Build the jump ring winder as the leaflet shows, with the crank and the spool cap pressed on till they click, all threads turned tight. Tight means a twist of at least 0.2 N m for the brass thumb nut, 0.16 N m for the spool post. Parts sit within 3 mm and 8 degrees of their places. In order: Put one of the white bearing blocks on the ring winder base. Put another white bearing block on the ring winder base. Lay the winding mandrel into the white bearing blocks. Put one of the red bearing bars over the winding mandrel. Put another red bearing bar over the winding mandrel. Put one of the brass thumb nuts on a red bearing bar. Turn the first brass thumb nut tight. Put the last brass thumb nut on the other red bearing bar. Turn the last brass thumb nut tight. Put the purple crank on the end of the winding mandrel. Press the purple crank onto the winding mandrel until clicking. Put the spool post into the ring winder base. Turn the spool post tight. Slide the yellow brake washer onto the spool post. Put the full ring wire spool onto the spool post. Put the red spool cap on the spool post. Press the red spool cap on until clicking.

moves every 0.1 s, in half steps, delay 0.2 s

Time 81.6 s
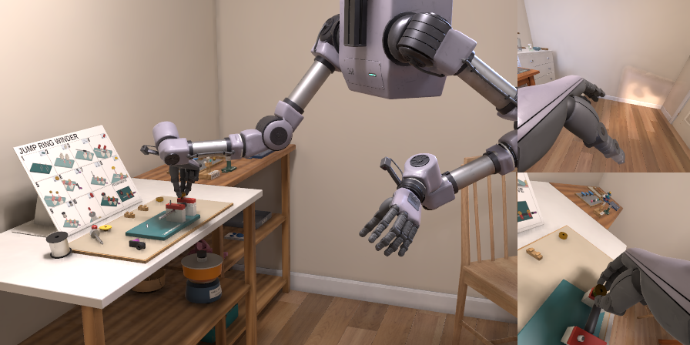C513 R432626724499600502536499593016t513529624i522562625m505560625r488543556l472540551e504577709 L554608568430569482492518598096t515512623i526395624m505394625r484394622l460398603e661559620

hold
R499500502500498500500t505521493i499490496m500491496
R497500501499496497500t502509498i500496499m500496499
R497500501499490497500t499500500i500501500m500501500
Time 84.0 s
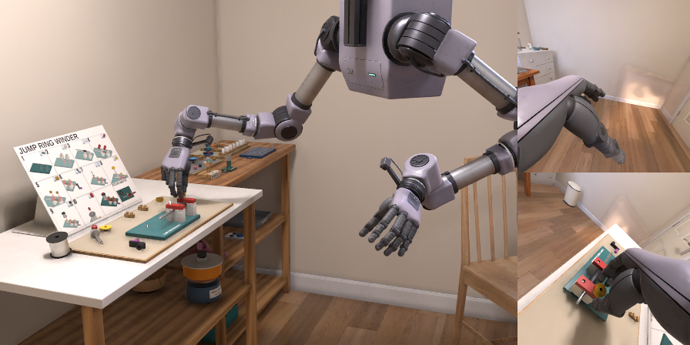C513 R432625724499600501485501401031t515524624i523570625m505570625r489540566l473538559e515578756 L554609568430569482492517598096t515512623i526395624m505394625r484394622l460398603e661559620

R501500498499392497500
R502498497500428496500
hold
hold
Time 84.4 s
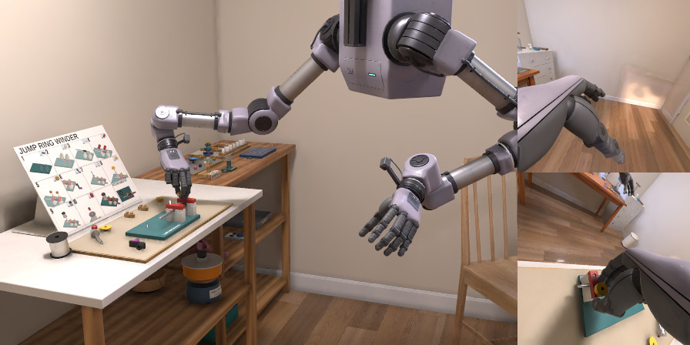C513 R432626724498600499558501419031t515524624i523570625m505570625r489540566l473538559e496570740 L554608568430569482492518598096t515512623i526395624m505394625r484394622l460398603e661559620

hold
hold
hold
R502498497499502497500t500503500i500497500m500497500
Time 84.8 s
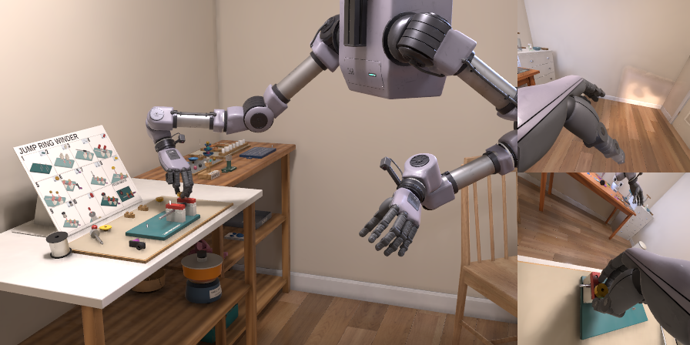C513 R432626724499600500563500422031t515524624i523570625m505570625r489540566l473538559e493567736 L554609568430569482492518598096t515512623i526395624m505394625r484394622l460398603e661559620

R503498495499504497500t500505500i500495500m500495500
Rm500495500
R501500498500504500500t499500500i500495500m500495500
R501500498500506500500i500495500m500495500
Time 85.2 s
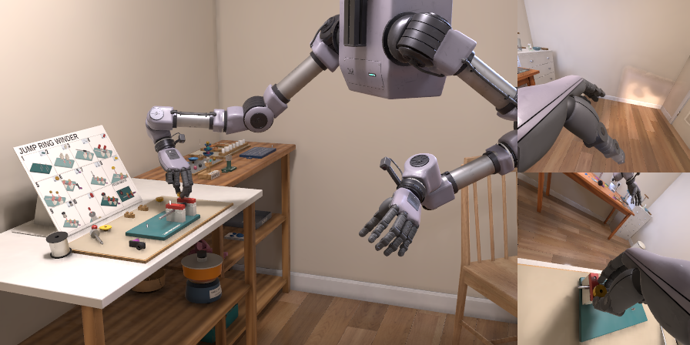C513 R432625724501600500561500421025t515526625i522566625m505566625r489540566l473538559e493567736 L554609568430569482492518598096t515512623i526395624m505394625r484394622l460398603e661559620

R501500498500508500500i500495500m500495500
R500500500500512500500i500495500m500495500
R500500500500524500500t501501500i500499500m500495500
R499502502502558501500t501503500i500499500m500499500
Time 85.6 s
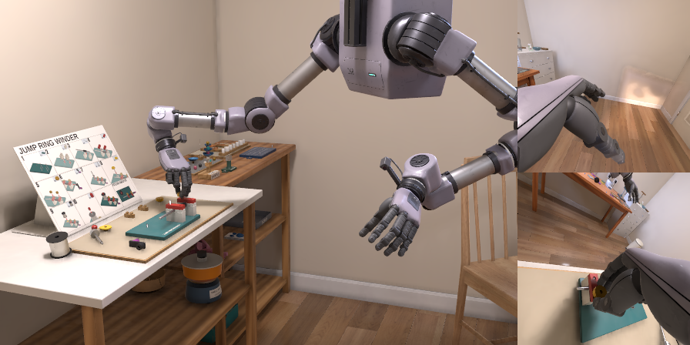C513 R433625724501600500558500418021t514525625i522561626m505560625r489540566l473538559e494568737 L554609568430569482492518598096t515512623i526395624m505394625r484394622l460398603e661559620

R499502502502594501500t502513497i500495498m500496497r500500499l500500499
R502502501500612500500t502522493i499489496m500491495r500500497l500500497
R503502499497612501500t503527491i499485495m500487494
R503500499499616502500i499486495m500487494r500500497l500500498
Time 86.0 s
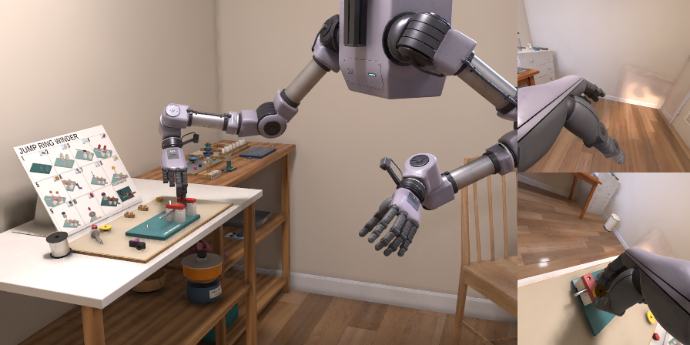C513 R432626724500600501514501401019t514527624i522561626m505560626r489540565l473538559e503574746 L554609568430569482492517598096t515512623i526395624m505394625r484394622l460398603e661559620

R503500499499614502500i499485495m500487494r500500497l500500498
R502502497499616502500l500500498
R502500497499616502500r500500497l500500498
R502500497500614500500
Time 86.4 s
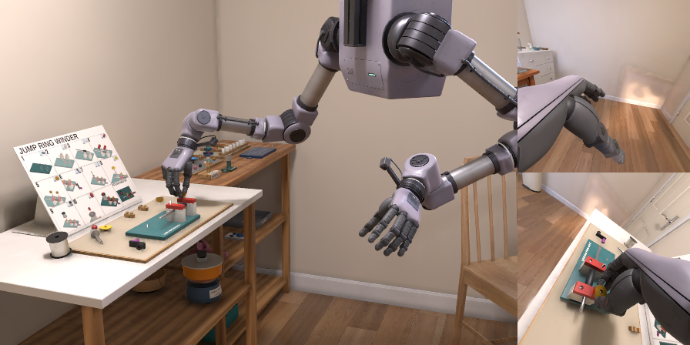C513 R432626724501600500438501421017t513528624i522560626m505559625r489540561l473538556e522581757 L554609568430569482492517598096t515512623i526395624m505394625r484394622l460398603e661559620

R502502497502616501500t506526491r500501497l500501498
R499502497502614501500
R499500497502616501500
R500500496503616499500t506526491r500501499l500501498
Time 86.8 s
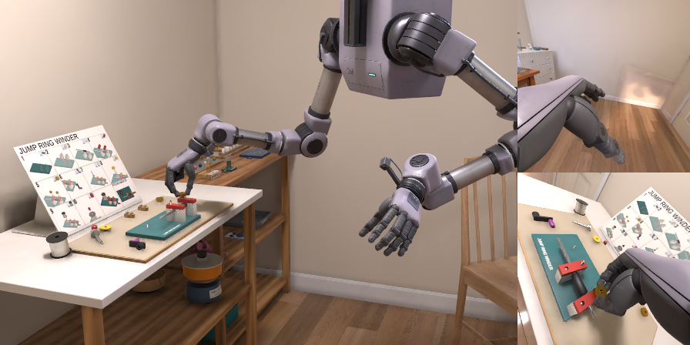C513 R432626724501600500401501490017t513528624i522560626m505559625r488541558l473538553e534590745 L554609569430569482492518598096t515512623i526395624m505394625r484394622l460398603e661559620

R499500494503614499500
R499500494503616499500
R499500494503616499500i499485494r500501499l500501499
R497500493503612499500
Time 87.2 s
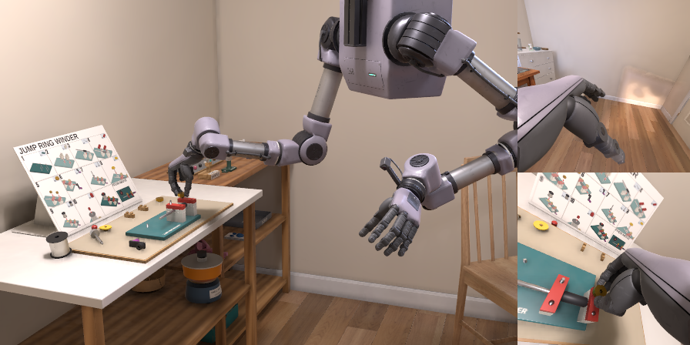C513 R432626724501600499425501566017t514528624i522560626m505559625r488542556l472539551e531592724 L554609569430569482492518598096t515512623i526395624m505394625r484394622l460398603e661559620

R496500495503612499500
R496500495500614500500
R496500495500608500500
R496498495501572498500
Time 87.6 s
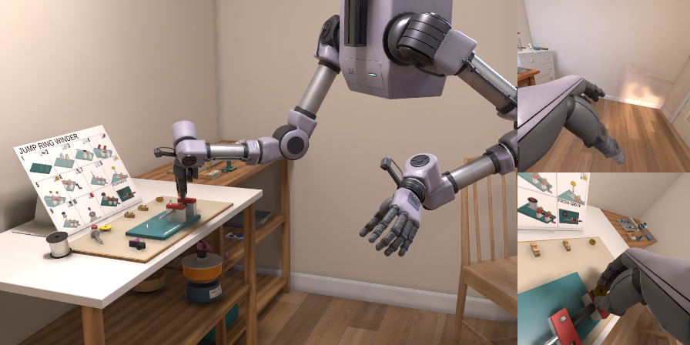C513 R432626724500600500495500600017t513528624i522560626m505559625r488543556l472540551e516585712 L554609568430569482492518598096t515512623i526395624m505394625r484394622l460398603e661559620

hold
Rt506525492
hold
R498500499500500500500
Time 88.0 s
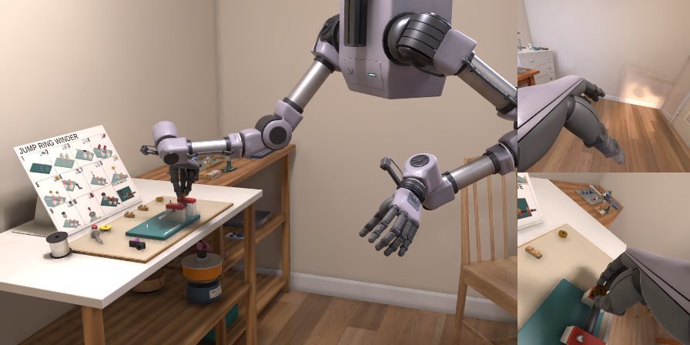C513 R432626724501600500536500593017t514528624i522561626m505559625r488543556l472540550e504577709 L554609568430569482492517598096t515512623i526395624m505394625r484394622l460398603e661559620

hold
hold
hold
R497500498500498500500t503521493i499486495m500490495
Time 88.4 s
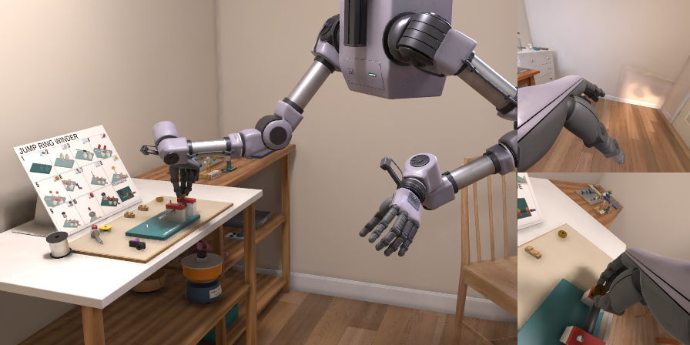C513 R433626724500600500536500593017t515528624i522561626m505559625r488543556l472540550e504577709 L554609568430569482492518598096t515512623i526395624m505394625r484394622l460398603e661559620

R495500497500494500500t501509498i499494498m500496498
R495500497498488499500t500499500i500501500m500501500
R495498497498478499500
R495498497500442500500t500499500
R495496497499406502500t500499500i500500499m500500499
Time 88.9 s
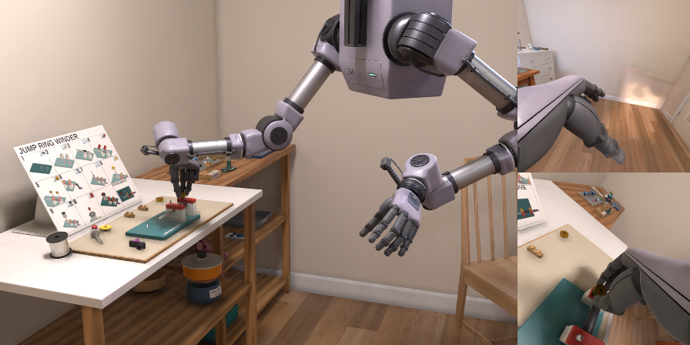C513 R432626724501600500533500595019t515528624i522562626m505560626r488543556l472540550e505577709 L554609568430569482492517598096t515512623i526395624m505394625r484394622l460398603e661559620

R496496495499388502500t500498500i500501500m500500499
R495496497499386502500t500495500i501506500m500505499r500499502l500499502
R496498495499386502500i501508499m500508499r500499505l500499504
R499500497500386500500t500498500i501505499m500508499r500499506l500499504
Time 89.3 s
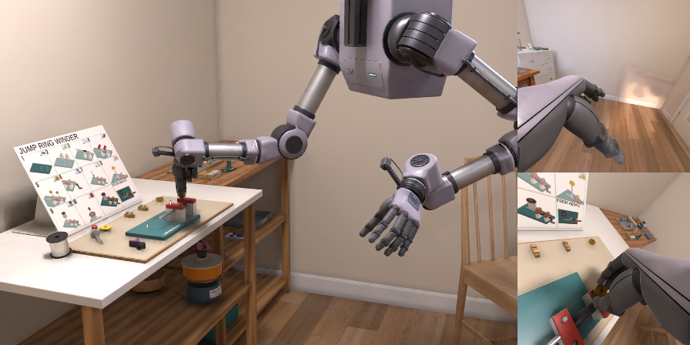C513 R432625724501600499477501597023t515526624i522565626m505563626r488543556l472540550e518586712 L554609568430569482492517598096t515512623i526395624m505394625r484394622l460398603e661559620

R503502499502386501500t500501500i500501500m500504500r500499506l500499505
R502502501499384502500m500500501r500499505l500499504
R502500501499384502500r500499504l500499504
R502500501497386501500m500498500
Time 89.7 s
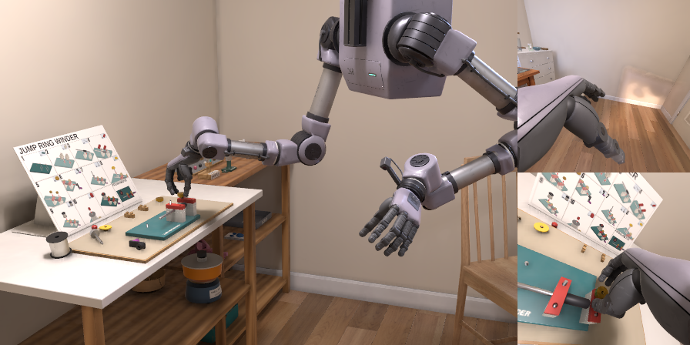C513 R431625723501600500413501550034t515523624i523571625m505572625r489541562l473539555e532592724 L554608568430569482492517598096t515512623i526395624m505394625r484394622l460398603e661559620

R502500501498384499500
R502500501498386499500
R502502501498384499500
R501502503498382499500
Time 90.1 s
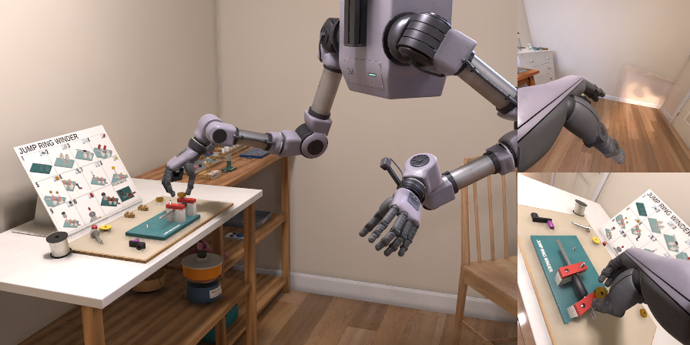C513 R432625723500600500404500471031t515524624i523570626m505570625r489540566l473538559e533589746 L554609568430569482492517598096t515512623i526395624m505394625r484394622l460398603e661559620

R501500503498386499500
R499498502497386498500
R499498502498386496500
R499498502499384497500
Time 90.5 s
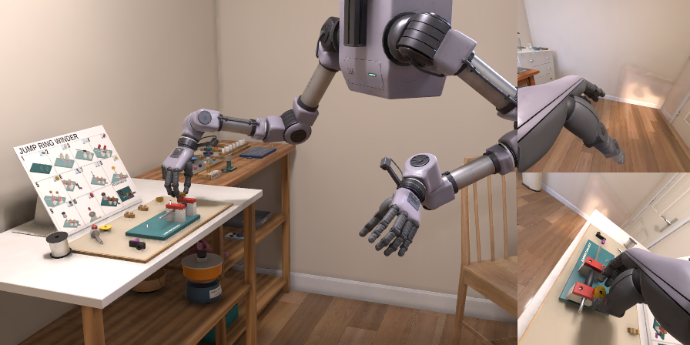C513 R432625723499600501456500410032t515523624i523570626m505570625r489540566l473538559e520580757 L554609568430569482492517598096t515512623i526395624m505394625r484394622l460398603e661559620

R501502503501384498500
R502504501500392496500
R504500498500430496500
R504496498500470496500
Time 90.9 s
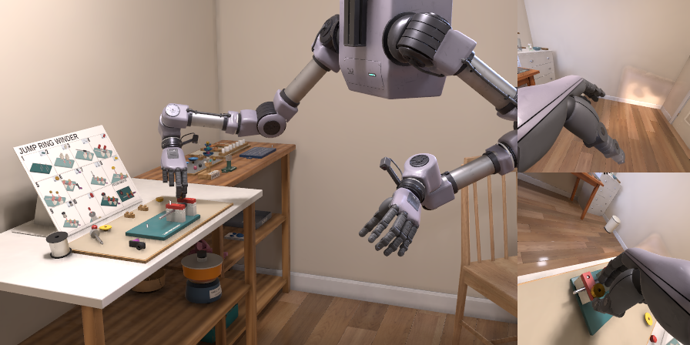C513 R431626724498600500535500407031t515524624i523570626m505570625r489540566l473538559e500572744 L554609568430569482492518598096t515512623i526395624m505394625r484394622l460398603e661559620

R505500503502494497500
R502500501
hold
hold
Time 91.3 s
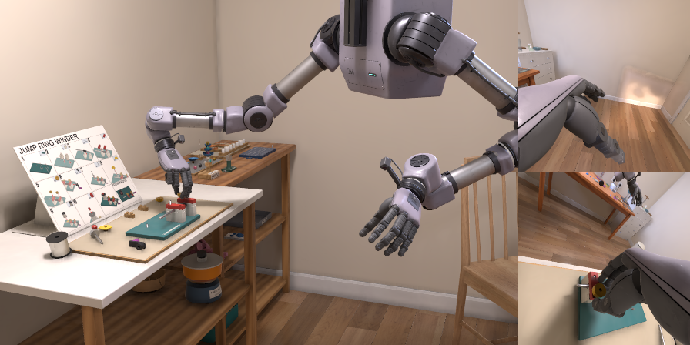C513 R432626724500600499563500422031t515524624i523570626m505570625r489540566l473538559e492567736 L554609568430569482492517598096t515512623i526395624m505394625r484394622l460398603e661559620

hold
R504500500501502498500t500504500i500496500m500497500
R508500503503504499500t500505500i499494500m500495500
Rt500505500i499494500m500495500
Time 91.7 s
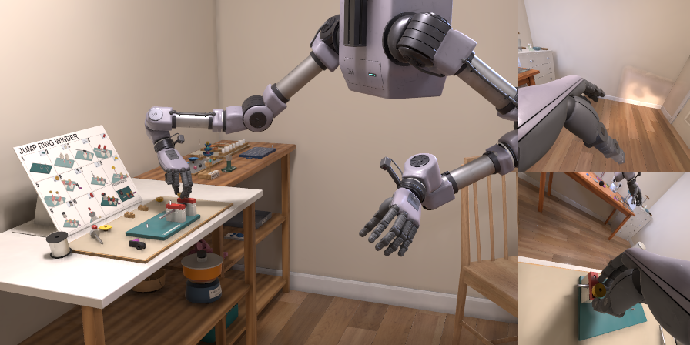C513 R432626723500600499563500422031t515524624i523570626m505570625r489540566l473538559e492567735 L554609568430569482492518598096t515512623i526395624m505394625r484394622l460398603e661559620

R503500502500504500500t499500500i499494500m500495500
R500500500500506500500t500499500i499494500m500495500
R500500500500508500500i499494500m500495500
R500500500500512500500t501505499i500497499m500498499
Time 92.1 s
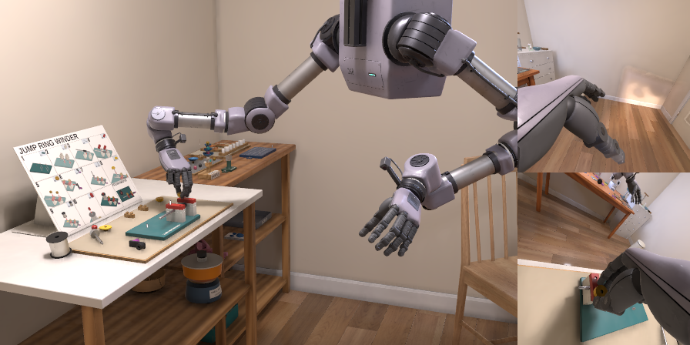C513 R433626724500600500560500420022t515526625i522562626m505563625r489540566l473538559e494568737 L554608568430569482492518598096t515512623i526395624m505394625r484394622l460398603e661559620

R499500502500526500500t501516496i499493497m500495497r500500498l500500499
R499502502500560500500t502525492i499489495m500491495r500500497l500500497
R500502500500592500500t503526491i499487495m500489495
R500500500499610502500r500500497l500500498
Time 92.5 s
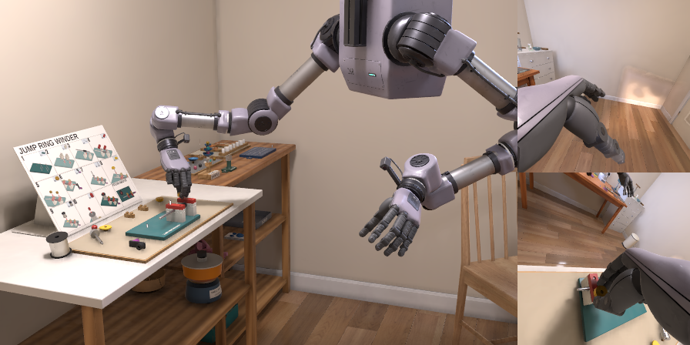C513 R433626724500600501548500412018t515528624i522560626m505562625r489540565l473538559e496570739 L554609568430569482492518598096t515512623i526395624m505394625r484394622l460398603e661559620

R500500500499614502500i499487495m500488495r500500497l500500498
R500500500499614502500l500500498
R500500500501616503500r500500497l500500498
R500500500501616503500
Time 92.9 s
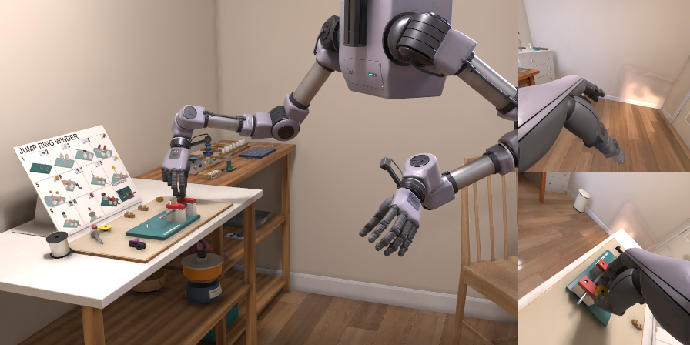C513 R433626724501600501475501403017t514529624i522560625m505562625r489540561l473538555e513578754 L554609568430569482492517598096t515512623i526395624m505394625r484394622l460398603e661559620

R500500500501616503500r500501497l500501498
R500500500501616503500
R500500500502616501500
R500500500502616501500t504523492r500501499l500501498
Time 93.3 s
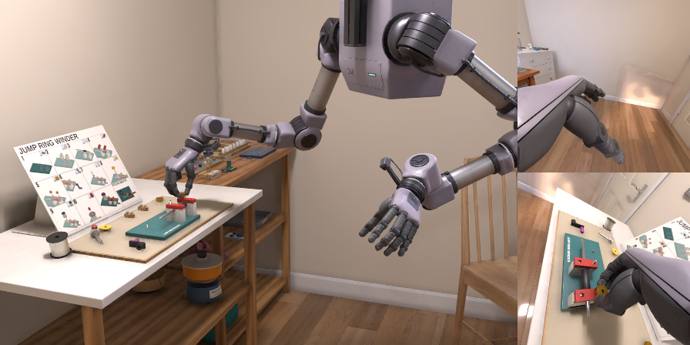C513 R432626723501600500413501452017t514530624i522560625m505562625r488541558l473538553e530586754 L554608568430569482492518598096t515512623i526395624m505394625r484394622l460398603e661559620

R500500500502612501500
R502500501502584501500
R503500499503558499500
R503500499503542499500
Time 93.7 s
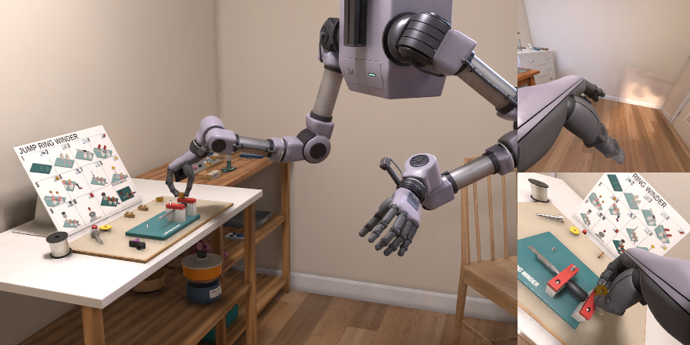C513 R432626723500600499404500528017t515530624i522561625m505562625r488542556l472540551e535592733 L554608568430569482492518598096t515512623i526395624m505394625r484394622l460398603e661559620

R503500499503538499500
R503500499501538498500
R503500499501544498500
R502500501501568498500
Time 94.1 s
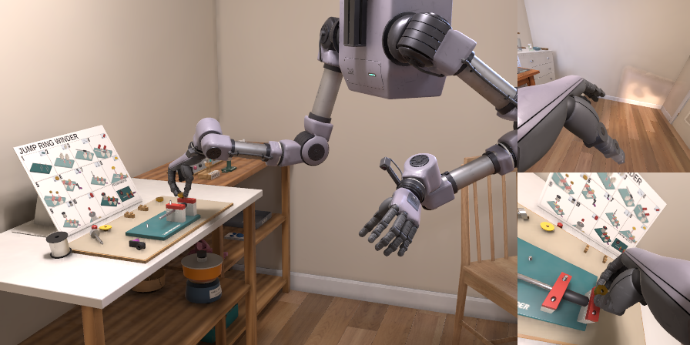C513 R432626724499600500417499555017t515530624i522561625m505562625r488542556l472540551e533592724 L554609568430569482492518598096t515512623i526395624m505394625r484394622l460398603e661559620

R500500500501596498500
R500500500501612498500
R503500499501616498500
R503500499501614498500
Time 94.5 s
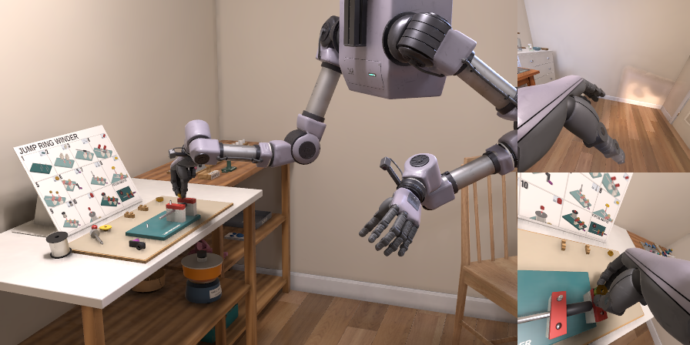C513 R432626724500600500457500590017t515530624i522561625m505562625r488542556l472540551e525590716 L554608568430569482492518598096t515512623i526395624m505394625r484394622l460398603e661559620

R503500499501608498500
R503498499501572498500
hold
hold
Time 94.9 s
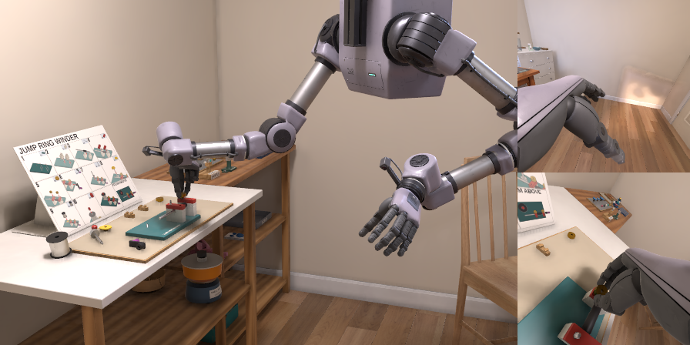C513 R432626724500600500531500595017t515530624i522561625m505562625r488542556l472540551e507579709 L554609568430569482492518598096t515512623i526395624m505394625r484394622l460398603e661559620

hold
Rt501518495i499489497m500491496r500501499
R501500498500494500500t500506499i500496499m500497499r500501500
R501500498500488500500t500499500i500501500m500501500r500499500
R502500497500476500500r500499501
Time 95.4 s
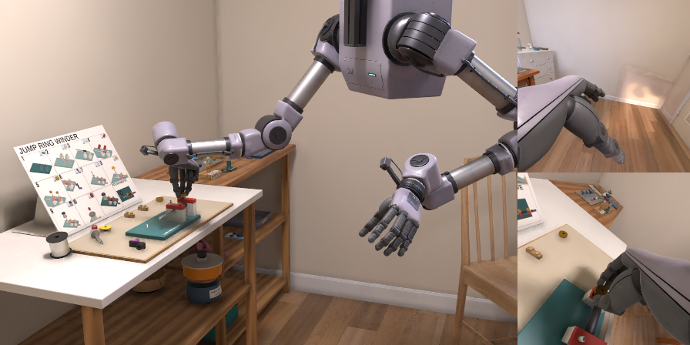C513 R432626724500600500536500593017t516529624i522561626m505562625r488543556l472540551e504577709 L554609568430569482492517598096t515512623i526395624m505394625r484394622l460398603e661559620

R499498497498444499500m500501500
R499498497498408499500t500499500i500500499
R501498498500388500500t500497500i500502500m500502500
R501498498502384501500t499494500i501507500m500507500r500499502l500499502
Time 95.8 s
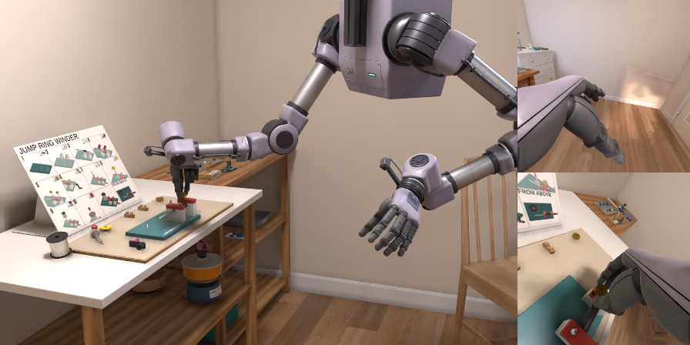C513 R432626724500600500507500600021t516528624i522563626m505564626r488542557l472540551e509580709 L554609568430569482492518598096t515512623i526395624m505394625r484394622l460398603e661559620

R500498500502384501500t499496500i501507499m500507499r500499505l500499504
R500500500500386500500t499499500i500505499r500499505l500498506
R500500500500386500500i500501500m500501500r500499506l500499505
R500500500499384502500l500499504
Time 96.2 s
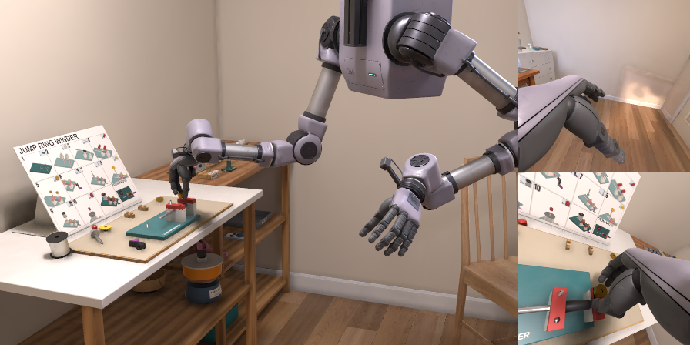C513 R432625724501600501433500574032t515523624i523570625m505570625r489541560l473539554e527590717 L554609568430569482492517598096t515512623i526395624m505394625r484394622l460398603e661559620

R502500501497382501500i500499500r500500503
R502500501498384499500i500499500m500499500l500500502
R500498500498384499500r500500501
R500498500497386498500
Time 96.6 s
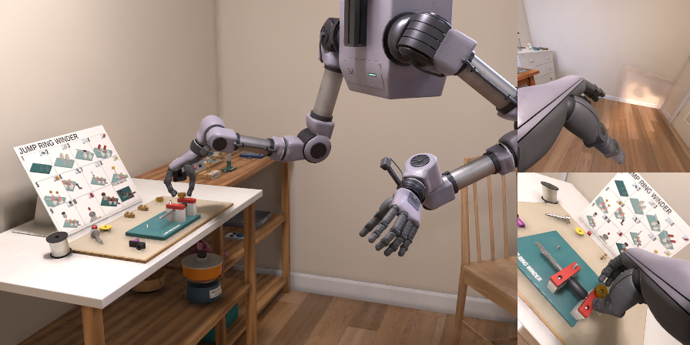C513 R433626723500600501400500500032t515524624i523570625m505571625r489540565l473537559e535592735 L554609568430569482492517598096t515512623i526395624m505394625r484394622l460398603e661559620

R502500501497384498500
R501500503497384498500
R499498502497384498500
R499496502497384498500
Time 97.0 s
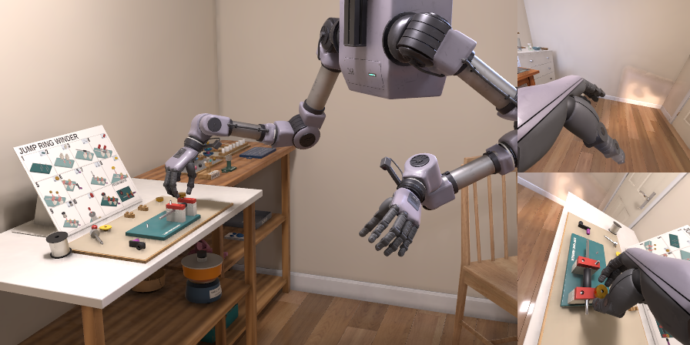C513 R433626723500600502431501428031t515524624i523570625m505570625r489540566l473538560e529585755 L554609568430569482492517598096t515512623i526395624m505394625r484394622l460398603e661559620

R499498502498384496500
R499498502499382497500
R499500502499384497500
R502502501499390497500
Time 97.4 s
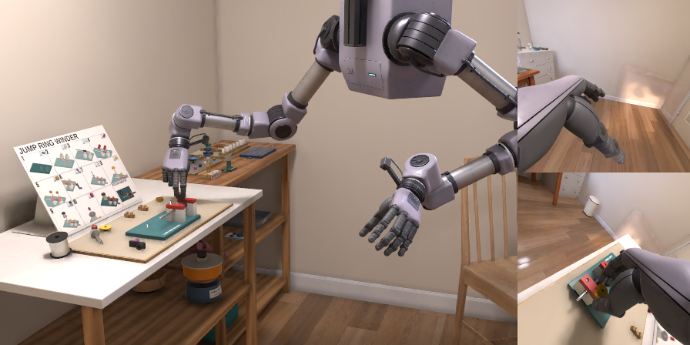C513 R433626724499600501505501400031t515524624i523570625m505570625r489540566l473538560e511577753 L554609568430569482492518598096t515512623i526395624m505394625r484394622l460398603e661559620

R504500498500428496500
hold
R503498502502496497500
hold
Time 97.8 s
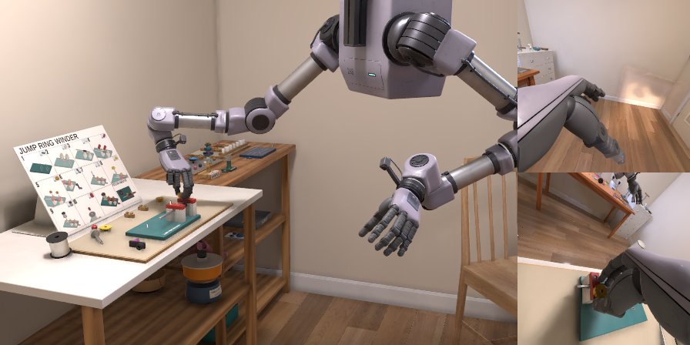C513 R433626724499600500563500422031t515524624i523570625m505570625r489540566l473538560e494569737 L554608568430569482492518598096t515512623i526395624m505394625r484394622l460398603e661559620

R498498499t500501500i500498500m500499500
Rt500505500i500495500m500495500
R501498503498504499500
R501498503498506499500t500504500i500495500m500495500
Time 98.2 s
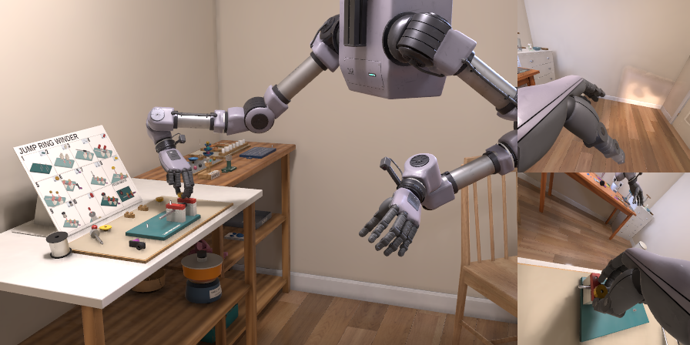C513 R433626724500600500563500422030t515524624i522569625m505569625r489540566l473538560e493568736 L554609568430569482492518598096t515512623i526395624m505394625r484394622l460398603e661559620

Rt500499500i500495500m500495500
R501500498500504500500i500495500m500495500
R501500498500506500500i499495500m500501500
R499500502500514500500t500502500i500499500m500499500
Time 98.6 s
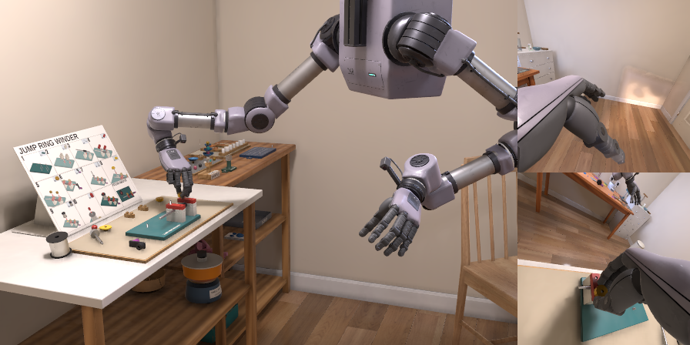C513 R433626724501600500561499420021t515527624i522563625m505563625r489540566l473538560e493568737 L554609568430569482492518598096t515512623i526395624m505394625r484394622l460398603e661559620

R499500502500526500500t501512497i500496498m500495498r500500499l500500499
R499502502502560501500t502519495i499492497m500491497r500500497l500500497
R500502500502592501500t502520493i499490496m500489495
R500500500500610500500t502517495m500490496r500500497l500500497
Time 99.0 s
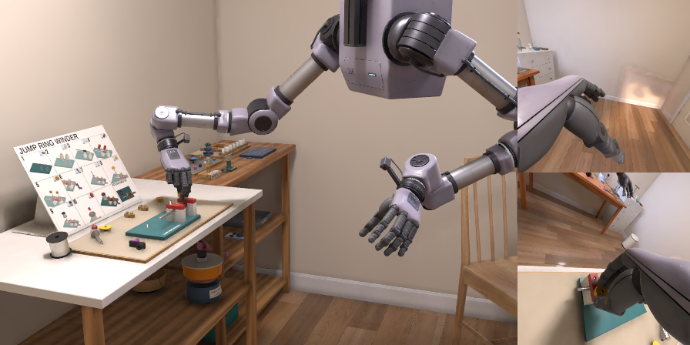C513 R433626724501600500549500413018t515529624i522561625m505563625r489540565l473538559e496570740 L554609568430569482492517598096t515512623i526395624m505394625r484394622l460398603e661559620

R500500500500614500500t502519494i499489496m500489495r500500497l500500498
R497500501499616502500t502521493i499488496m500488495l500500498
R499500502501614503500t502523492m500487494r500500497l500500498
R499500502501614503500l500501498
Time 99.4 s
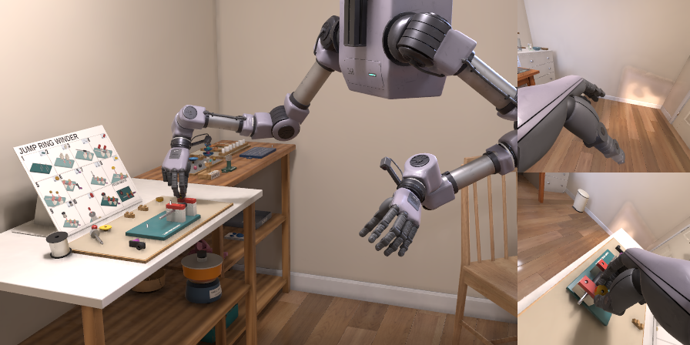C513 R433626724502600501474501404017t515530624i522560625m505562625r489540561l473538555e513578755 L554608568430569482492517598096t515512623i526395624m505394625r484394622l460398603e661559620

R499500502502614501500r500501497l500501498
R499500502502612501500
R498500503502616501500t503522492r500501498l500501498
R500500504503616502500
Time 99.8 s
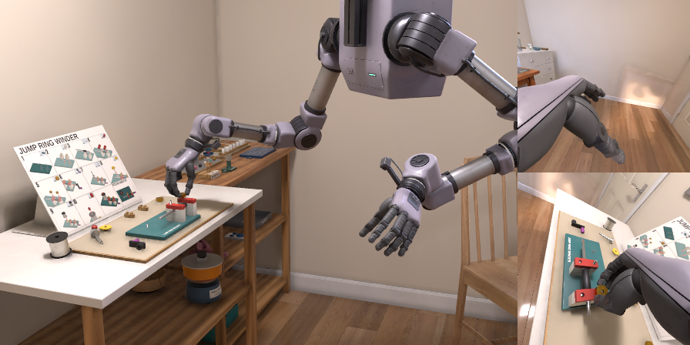C513 R433626723502600499412501452016t514530624i522561625m505562625r488541558l473538553e530585754 L554608568430569482492518598096t515512623i526395624m505394625r484394622l460398603e661559620

R500500504504618500500
R500500504504614498500i499487495r500502499l500501499
R500500504504616498500
R502500504504614498500t501519494i499488496m500488495
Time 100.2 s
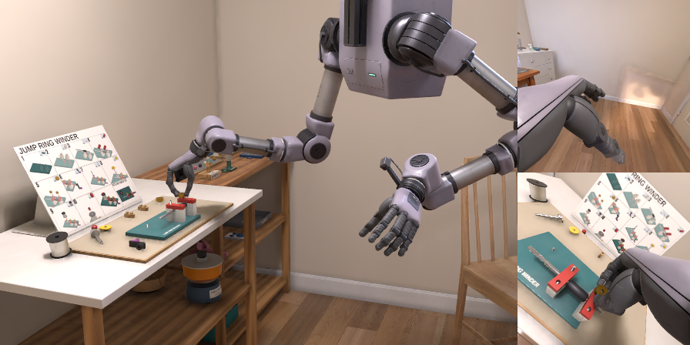C513 R432626723500600499405501531016t515530624i522561625m505562625r488541556l472539551e535592734 L554608568430569482492518598096t515512623i526395624m505394625r484394622l460398603e661559620

R502500504503612499500t502522492m500488495
R502500504503612499500
R503500502504614498500t501523492
R503500502501614498500i499488495
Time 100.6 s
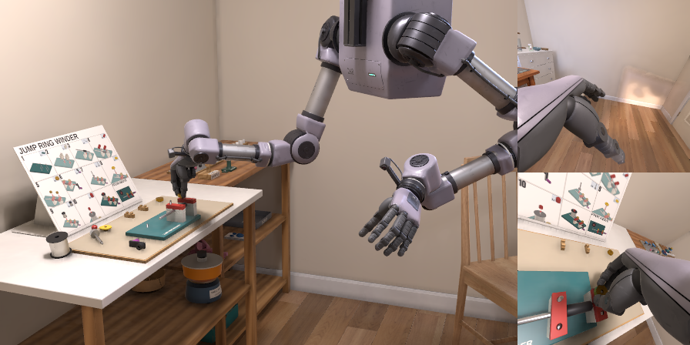C513 R432626724500600499457501590016t516530624i522560625m505562625r488543556l472540551e525589716 L554608568430569482492518598096t515512623i526395624m505394625r484394622l460398603e661559620

R503500502501608498500
R503500502501570498500
R504500500501526498500
Rt502519494i499490497m500489495
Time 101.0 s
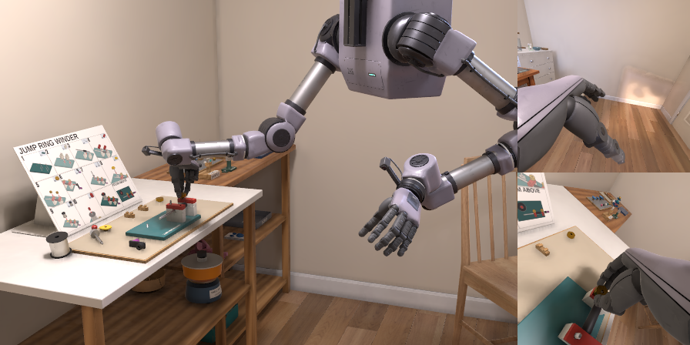C513 R432626724500600500532500595016t515530624i522560625m505562625r488543556l472540551e507579709 L554608568430569482492518598096t515512623i526395624m505394625r484394622l460398603e661559620

Rt502522492m500488494
R500500500500500500500t503523492i499489496
hold
hold
hold
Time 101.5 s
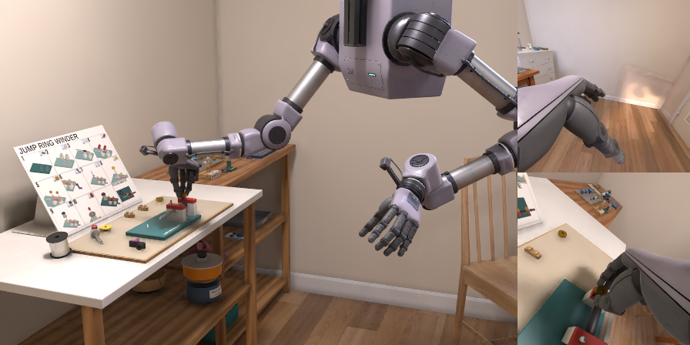C513 R432626724501600500537499593016t515530624i522560625m505562625r488543556l472540551e503577709 L554608568430569482492518598096t515512623i526395624m505394625r484394622l460398603e661559620

hold
R502500501500496500500t501512496i500494498m500494497
R501500498500494500500t500499500i500499500m500499500
R501500498500488500500i500501500m500501500
R501500498500478500500
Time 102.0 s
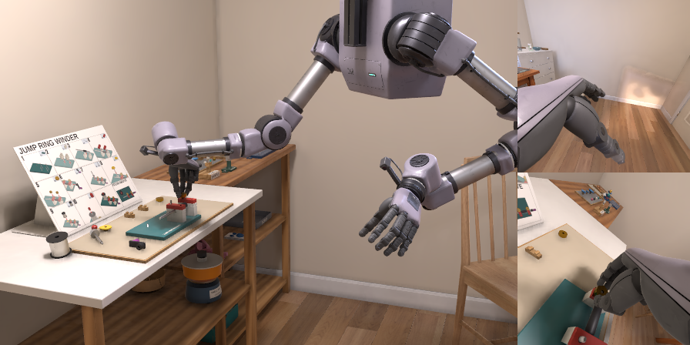C513 R432626724501600500535499594017t515529624i522560625m505562625r488543556l472540551e504577709 L554608568430569482492518598096t515512623i526395624m505394625r484394622l460398603e661559620

R501498498498444499500t499500500i500501500m500501500
R501496498498408499500t500499500m500501500
R501498498500386500500t500496500i500504500m500505500
R500498500499386502500t500494500i501508500m500507500r500498505l500499504
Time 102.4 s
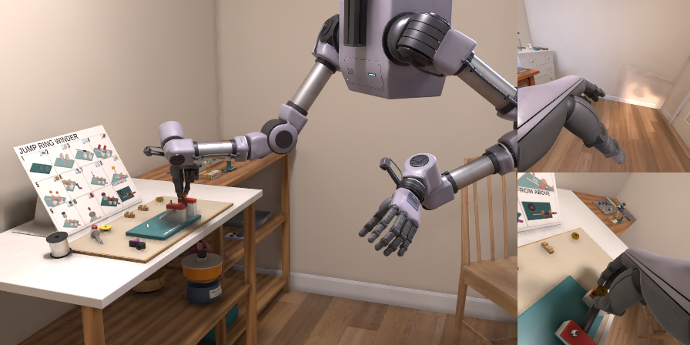C513 R432626724501600500508500600021t515527624i522563626m505564625r488543556l472540551e508580710 L554609568430569482492518598096t515512623i526395624m505394625r484394622l460398603e661559620

R498498499499386502500t500497500i501508499m500505500r500499505l501497505
R500498500499384502500i500504500r500499505l501498506
R500500500499384502500t500501500r500499505l500499505
R500500500497384501500r500499505
